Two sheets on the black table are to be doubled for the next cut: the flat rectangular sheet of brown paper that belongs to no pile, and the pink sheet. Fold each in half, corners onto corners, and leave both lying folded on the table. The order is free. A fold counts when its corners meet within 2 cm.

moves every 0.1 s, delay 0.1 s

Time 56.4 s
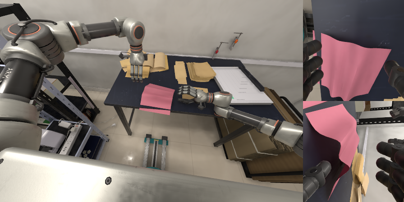C552 R544622356405516528484401505062t500460645i523539647m500539647r477539647e637587268 L480596377500600500514500599085t500552645i523450647m500450646r477450647e409534334

R498502500
hold
hold
Ri500490500r500490500
Ri500488501r500488501
Ri500488500r500488500
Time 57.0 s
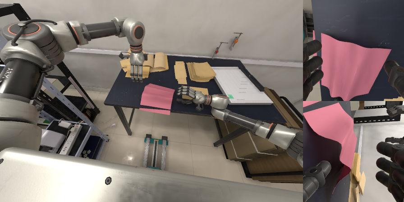C551 R543623356405512529488401503062t500459645i523535647m500539646r477535647e635591267 L480596377500600500514500599085t500552645i523450647m500450646r477450647e409534334

Ri500488500r500488500
Ri500491499r500491499
Ri500493500r500493500
hold
hold
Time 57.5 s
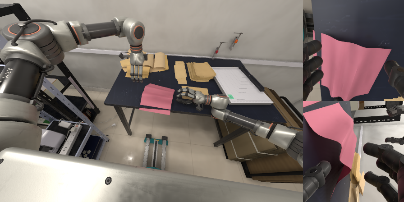C551 R543623356405512529488401503062t500459645i523521647m500539646r477521647e635591267 L480596377500600500514500599085t500552645i523450647m500450646r477450647e409534334

hold
R493503505
R485506510
R477506511
R471503510
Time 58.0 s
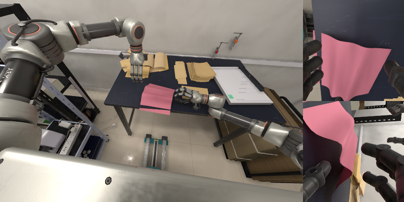C551 R539624359405512529489401503062t500459645i523519647m500539646r477519647e633593270 L480596377500600500514500599085t500552645i523450647m500450646r477450647e409534334

R467501510
R466500509
R469500508
R474500508
R481499506
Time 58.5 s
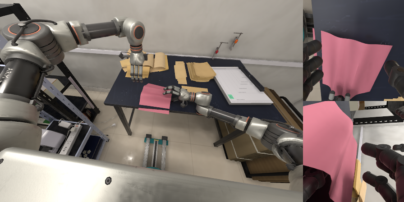C551 R521625364405512529489401503062t500459645i523519647m500539646r477519647e623597279 L480596377500600500514500599085t500552645i523450647m500450646r477450647e409534334

R486499504
R492500502
hold
hold
hold
R497500501499499500500
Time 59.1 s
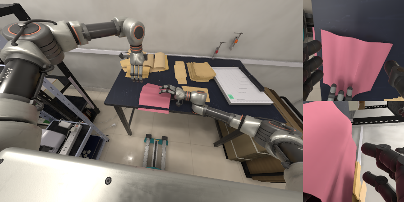C551 R516625366405512529488401503062t500459645i523519647m500539646r477519647e619599282 L480596377500600500514500599085t500552645i523450647m500450646r477450647e409534334

R493500502
R492500502
R494500502
hold
hold
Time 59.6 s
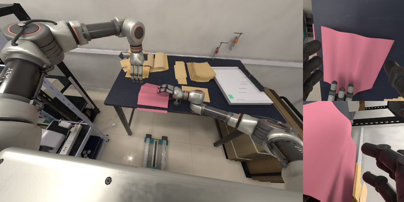C551 R513625367405512528488401504062t500459645i523519647m500539646r477519647e617599284 L480596377500600500514500599085t500552645i523450647m500450646r477450647e409534334

hold
Rt500518500i500488498r500488498
hold
Ri500488498r500488498
Ri500493498r500493498
Ri500496499r500496499
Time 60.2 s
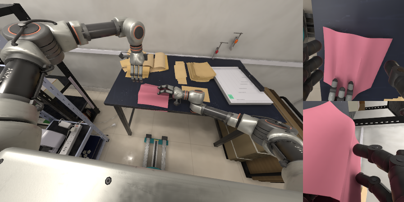C551 R513625367405512528488401504046t500475645i523507645m500539646r477507645e617599284 L480596377500600500514500599085t500552645i523450647m500450646r477450647e409534334

hold
hold
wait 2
R499498495
R499495490501501499500
R499491489
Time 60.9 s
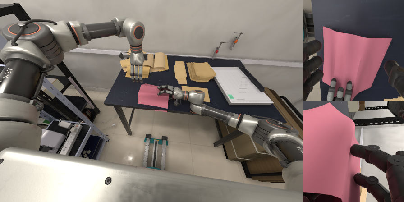C552 R513624365405512528488401504046t500476645i523505644m500539646r477506645e618599284 L480596377500600500514500599085t500552645i523450647m500450646r477450647e409534334

R498488490
R499484493
R500480496
R500477500
R500478503
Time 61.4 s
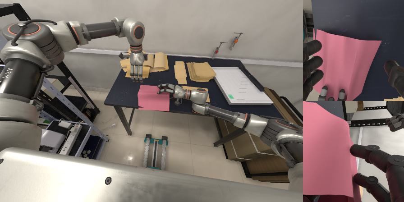C551 R512615362405513529487401503045t500476645i523505644m500539646r477505644e622595282 L480596377500600500514500599085t500552645i523450647m500450646r477450647e409534334

R500482506
R501487506
R501493504
hold
hold
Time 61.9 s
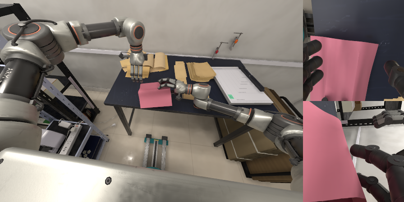C551 R513608364405513529488401503045t500476645i523505644m500539646r477505644e624590285 L480596377500600500514500599085t500552645i523450647m500450646r477450647e409534334

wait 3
R500500502494500502500
R500500505489499503500
R501500511490495502500
R503501518493492502500
R503502524499490501500
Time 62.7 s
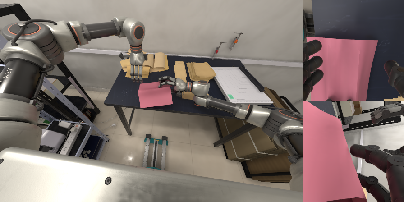C551 R513608367403513523491402516045t500476645i523505644m500539646r477505644e622587288 L480596377500600500514500599085t500552645i523450647m500450646r477450647e409534334

R504504527505491500500
R503507526508495499500
R502511521509498499500
R502513513507500499500
R501516507504501499500
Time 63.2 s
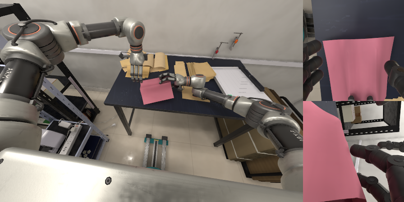C552 R515612380401511513489401504045t500476645i523505644m500539646r477505644e610586298 L480596377500600500514500599085t500552645i523450647m500450646r477450647e409534334

R501515504
R500511502
R500506501
hold
hold
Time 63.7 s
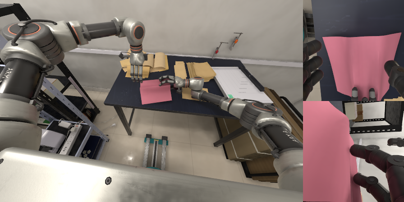C551 R515618381402512514488401502045t500476645i523505644m500539646r477505644e606590299 L480596377500600500514500599085t500552645i523450647m500450646r477450647e409534334

hold
Rt500489500i500511502r500511502
Rt500481500i500512502r500512502
Ri500512502r500512502
Ri500508501r500507501
hold
Ri500502500r500502500
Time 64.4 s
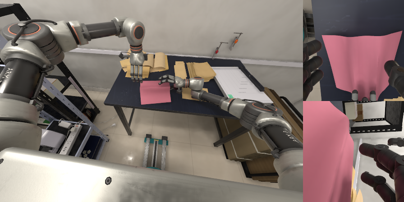C551 R515618381402512514488401502062t500460645i523518647m500539646r477518647e606590299 L480596377500600500514500599085t500552645i523450647m500450646r477450647e409534334

hold
hold
hold
R500507500
R500512501500499500500
R500513503501496500500
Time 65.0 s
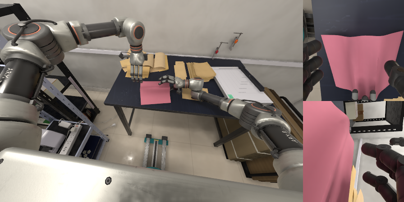C551 R515621382402512513488401502064t500458645i523519647m500539646r477519647e605591299 L480596377500600500514500599085t500552645i523450647m500450646r477450647e409534334

R500511505501492501500
R495506505500491501500
R490502502500492501500
R489500500500495500500
R491500500
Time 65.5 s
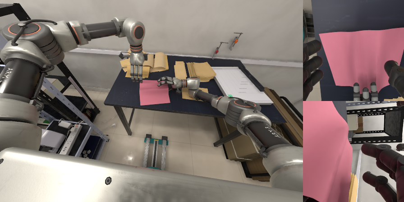C552 R513624383401510500490401500064t500458645i523519647m500539646r477519647e591592305 L480596377500600500514500599085t500552645i523450647m500450646r477450647e409534334

R494500500
R498500500
hold
hold
Rt500519500i500488499r500488499
Rt500521500
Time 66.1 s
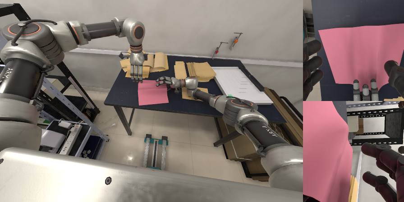C551 R511624383401511500489401500064t500458645i523519647m500539646r477519647e590592306 L480596377500600500514500599085t500552645i523450647m500450646r477450647e409534334

Ri500488498r500488498
Ri500492498r500492498
hold
hold
hold
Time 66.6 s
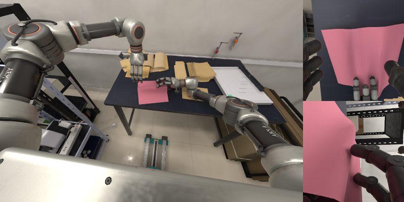C551 R511624383401511500489401500044t500478645i523505644m500539646r477504644e591592306 L480596377500600500514500599085t500552645i523450647m500450646r477450647e409534334

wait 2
Rt500479500i500510502r500510502
Rt500476500
Rt500476500
Rt500485499
hold
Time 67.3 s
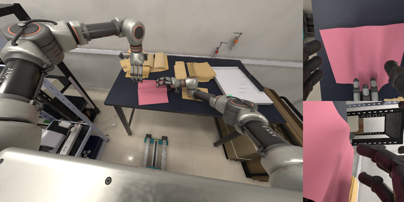C551 R511624383401511500489401500065t500456646i523514646m500539646r477513646e591592306 L480596377500600500514500599085t500552645i523450647m500450646r477450647e409534334

hold
hold
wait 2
R497500503
R494500506
R491500506
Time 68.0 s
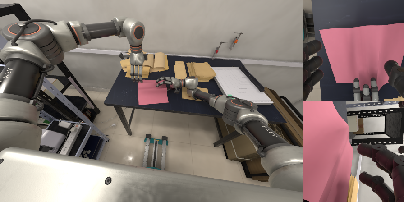C551 R510624384401511500489401500071t500451645i523514646m500539646r477514646e589592306 L480596377500600500514500599085t500552645i523450647m500450646r477450647e409534334

R490500504
R493499502
R498499501500500500500
hold
hold
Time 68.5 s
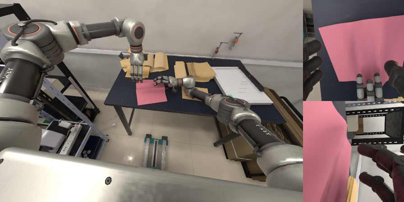C551 R507624386401510500490401500071t500451645i523514646m500539646r477514646e584592308 L480596377500600500514500599085t500552645i523450647m500450646r477450647e409534334

hold
hold
L502510506500497500500t500502500i500498500m500498500r500498500
L504522512500495500500t500507500i500492500m500492500r500492500
L505530514500495500500t500513500i500487500m500487500r500487500
L504533514501494500500
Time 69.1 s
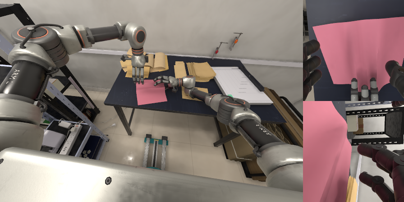C551 R507624385401510500490401500071t500451645i523514646m500539646r477514646e584592307 L481604382500600500509500600097t500558645i523443647m500443647r477443647e412539336

L504536511501493500500m500493500
L503536508500494500500
L502537506500494500500
L501536504501494500500i500499500
L500530502501495500500
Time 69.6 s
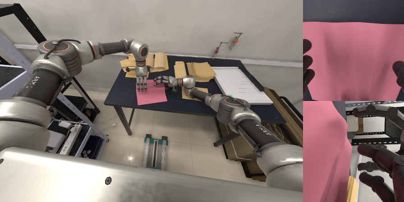C552 R507624385401510500490401500071t500451645i523514646m500539646r477514646e584592307 L483624386499600499496501600111t500565645i523437647m500436647r477437647e418550337

L500522500501496500500
L501512500
hold
L500500500
hold
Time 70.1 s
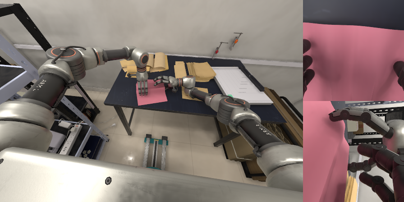C551 R507624385401510500490401500071t500451645i523514646m500539646r477514646e584592307 L483631386499600500493500600112t500565645i523436647m500436647r477437647e418553338

hold
L500498500t500497500i500502500m500503500r500502500
L500497500500500499500t500491500i500508500m500508500r500508500
L500497500t500489500i500511500m500512500r500511500
L500496500t500497500i500501500m500501500r500501500
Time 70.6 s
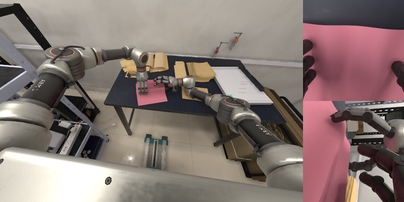C551 R507624385401510500490401500071t500451645i523514646m500539646r477514646e584592307 L483630386500600500493500600098t500559645i523443647m500443647r477443647e418553337

L500495500t500486501i500505501m500506501r500505501
L500495500t500473499i500512501m500512501r500512501
L500495500t500464497i500518501m500519501r500518501
L500496500t500509499i500498499m500499499r500498499
Lt500515500i500498499m500499499r500498499
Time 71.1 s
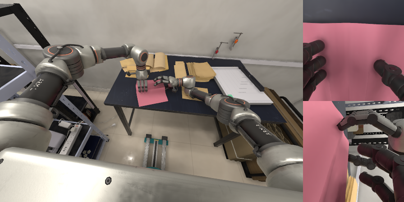C551 R507624385401510500490401500071t500451645i523514646m500539646r477514646e584592307 L483627386500600500493500600059t500533645i523456648m500457648r477456648e417552337

Lt500505500i500504499m500505499r500504499
Lt500509498i500497499m500495499r500497499
Lt500506499m500494500
hold
hold
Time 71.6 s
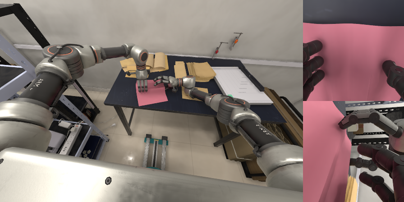C551 R507624385401510500490401500071t500451645i523514646m500539646r477514646e584592307 L483627386500600500493500600083t500551645i523450647m500450647r477450647e417551337

Lt500499500i500501500m500501500r500501500
L500501500499498500500t500504500i500496500m500496500r500495500
L500502500499497500500t500510500i500490500m500490500r500490500
L500503500500498500500
L500504500i500494500
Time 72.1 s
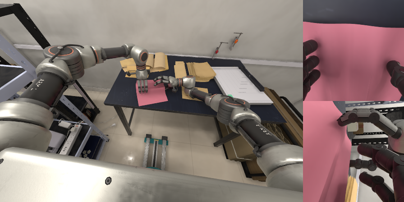C551 R507624385401510500490401500071t500451645i523514646m500539646r477514646e584592307 L483628386500600500490500599100t500559645i523441647m500441647r477441647e418552337

L500505500
L500505500
L500503500
hold
hold
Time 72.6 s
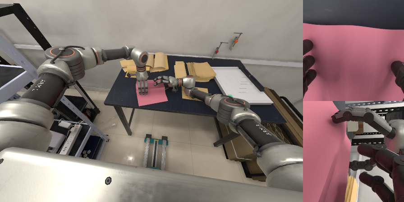C551 R507624385401510500490401500071t500451645i523514646m500539646r477514646e584592307 L483630386500600500490500599105t500562645i523439647m500439647r477439647e418553337

Lt500496500i500502500m500502500r500503500
Lt500490500i500508500m500507500r500509500
Lt500487500i500512500m500511500r500512500
Lt500491500i500512500m500511500r500511500
Lt500494500i500505500m500504500r500505500
Lt500496500i500504500m500504500r500503500
Lt500505500i500501500m500501500r500502500
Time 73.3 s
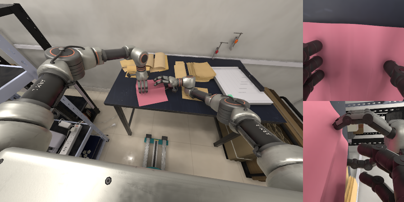C551 R507624385401510500490401500071t500451645i523514646m500539646r477514646e584592307 L483630386500600500490500599083t500551645i523451647m500450647r477452646e418553337

Lt500503500i500503500m500503500r500504500
Lt500501500i500504500m500504500r500505500
Lt500498500i500505500r500505500
Lt500497500i500504500m500504500r500504500
Lt500496500i500504500m500503500r500504500
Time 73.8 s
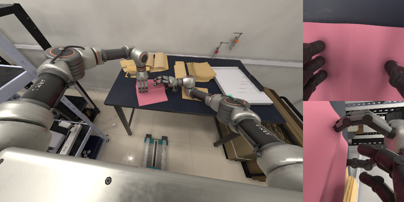C551 R507624385401510500490401500071t500451645i523514646m500539646r477514646e584592307 L483630386500600500490500599081t500552645i523455647m500454647r477456646e418553337

Lm500503500
hold
Li500502500m500502500r500502500
Lm500502500r500502500
hold
Li500501500r500502500
Lt500499500i500501500m500501500
hold
Li500501500
hold
Li500501500m500501500
hold
L500498500t500505501i500494501m500494501r500494501
L500496500t500514501i500481501m500482501r500482501
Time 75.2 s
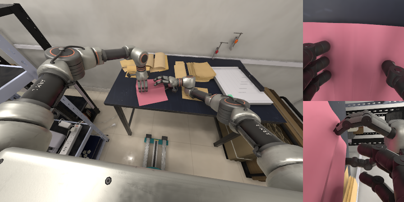C551 R507624385401510500490401500071t500451645i523514646m500539646r477514646e584592307 L483630386500600500490500599071t500549645i523461647m500460647r477461647e418553337

L501495500500499500500t500519500i500477500m500479500r500473500
L501494500i500479499m500480499r500477499
L502495500500499501500t500512498i500486498m500487498
L503496499500498501500t500507499
L503498499500497500500
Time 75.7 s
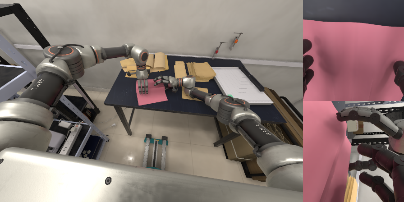C551 R507624385401510500490401500071t500451645i523514646m500539646r477514646e584592307 L483627386500600500489500599114t500567646i523435647m500435647r477434647e418551338

L503500499t500501500i500499500
L503502499500498500500
L503502500500497500500
L502504500
L500505500
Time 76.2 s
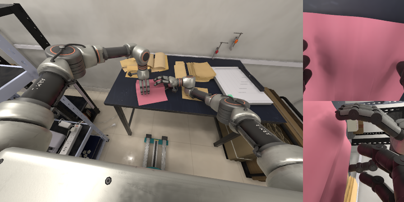C551 R507624385401510500490401500071t500451645i523514646m500539646r477514646e584592307 L485627386500600500484500599120t500570645i523432646m500432646r477433647e419551338

L499507500
L500508500
L500509500
L500509500
L500508500
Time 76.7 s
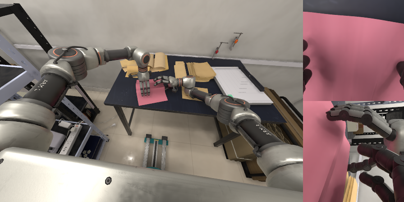C551 R507624385401510500490401500071t500451645i523514646m500539646r477514646e584592307 L485631386500600500483500599120t500570645i523432646m500432646r477433647e420554338

L500507500
L500504500
hold
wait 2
Lt500494500i500506500m500506500r500505500
Lt500488500i500512500m500512500r500511500
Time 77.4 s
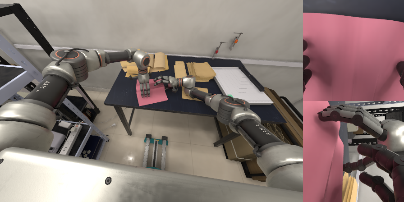C551 R507624385401510500490401500071t500451645i523514646m500539646r477514646e584592307 L485634386500600500483500599120t500570645i523432646m500432646r477433647e420555338

Lt500488500i500512500m500512500r500512500
Lt500491500i500512500m500512500r500511500
Lt500494500i500505500m500506500r500505500
Lt500495499i500505500m500506500r500505500
Lt500494499i500503500r500505500
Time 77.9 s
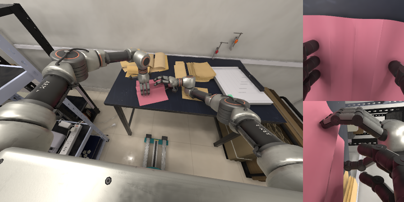C551 R507624385401510500490401500071t500451645i523514646m500539646r477514646e584592307 L485634386500600500483500599093t500558645i523448647m500447646r477446647e420555338

Lt500497500i500501500m500501500r500501500
Li500503500m500504500r500503500
Li500504500m500504500r500504500
Lt500498500m500505500
Lt500497500i500503500m500505500r500504500
Lt500496500i500503500r500504500
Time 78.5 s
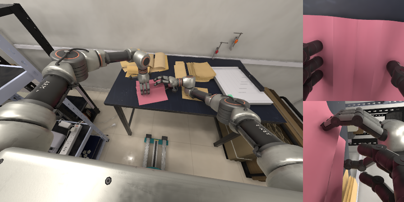C551 R507624385401510500490401500071t500451645i523514646m500539646r477514646e584592307 L485634386500600500483500599086t500555645i523452647m500451646r477450646e420555338

Lt500496500i500503500m500504500
Lt500496500i500503500m500504500r500504500
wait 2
Li500501500m500503500r500503500
Li500501500
hold
Li500501500
Lm500503500
Li500501500
hold
Li500501500r500502500
Lt500497500
hold
Ri500511500r500511500 Li500501500r500502500
hold
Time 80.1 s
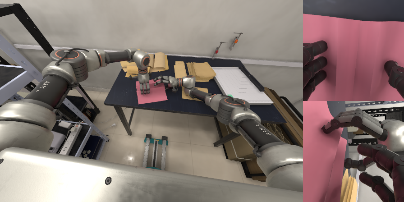C551 R507624385401510500490401500071t500451645i523514646m500539646r477514646e584592307 L485634386500600500484500599078t500552645i523458647m500457646r477454646e420555338

Ri500511500r500511500
Ri500511500r500512500 Lr500503500
hold
Ri500506500
Li500501500
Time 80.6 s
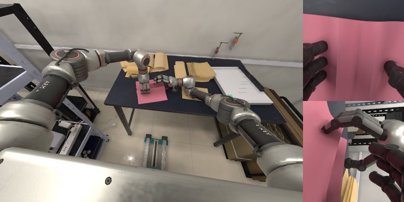C551 R507624385401510500490401500071t500451645i523530647m500539646r477530647e584592308 L485634386500600500484500599077t500552645i523458647m500457646r477455646e420555338

Lm500502500
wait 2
L500498500
L500494500t500497500
L500490500
L500488500m500502500
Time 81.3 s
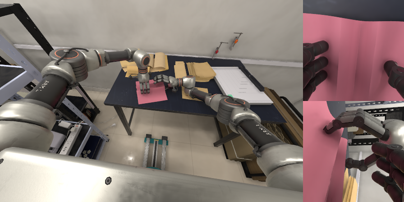C551 R507624385401510500490401500071t500451645i523533647m500539646r477533647e584592307 L485632386500600500484500599075t500551645i523459647m500458646r477456646e420554338

L500486500i500501500
L500484501t500498500i500495500m500495500r500497500
L500484500t500501500i500492500m500492500r500494500
L500489499
L500495500500501500500
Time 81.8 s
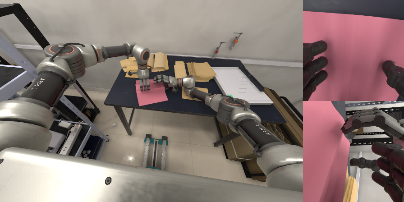C551 R507624385401510500490401500071t500451645i523533647m500539646r477533647e584592307 L485624386500600500483500599077t500549645i523454647m500454646r477453646e419550338

hold
hold
L500499500
L500497500
hold
